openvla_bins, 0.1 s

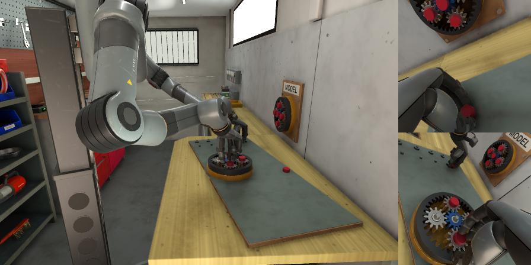R 101 93 844, 2 96 29, 66 -23 71, 31, tips 17 24 124, 26 71 125, 6 70 125, -13 40 66. L 208 41 1211, 1 96 29, -83 17 -53, 19, tips 16 -27 124, 25 -62 124, 6 -62 125, -14 -42 57. Base. Camera 1278, -2 -96 -29

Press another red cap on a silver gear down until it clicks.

134 124 128 128 127 128 114 128 128 128 128 128 128 128 128 128 128 128 128 126 121 122 128 128 128 11 128 128 128 128 128 128 128 128 128 128 128 128 128 128 128
